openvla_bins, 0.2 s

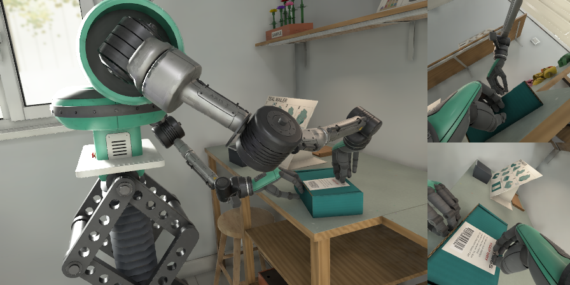R 376 101 917, 10 95 31, 5 -32 95, 6, tips 15 37 124, 21 58 125, 4 58 125, -13 58 122, -28 60 109. L 251 149 930, 88 47 9, -47 85 21, 8, tips 15 -36 125, 21 -58 125, 4 -58 125, -12 -59 122, -28 -61 109. Base. Camera 422, -9 -97 -23

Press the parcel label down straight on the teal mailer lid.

117 130 129 128 128 128 16 128 128 128 128 128 128 128 128 128 128 128 128 128 128 128 128 128 128 128 128 128 22 128 128 128 128 128 128 128 128 128 128 128 128 128 128 128 128 128 128
